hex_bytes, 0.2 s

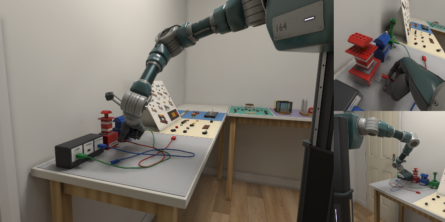R -170 252 822, -41 90 13, 29 0 96, 1, tips 20 34 107, 18 56 109, 7 45 63, -10 43 56, -22 42 51. Base. Camera 281, 0 15 99, 100 -1 0

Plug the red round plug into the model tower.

82A809810800800800FFA800800800800800800800800800800800800800800800800800800
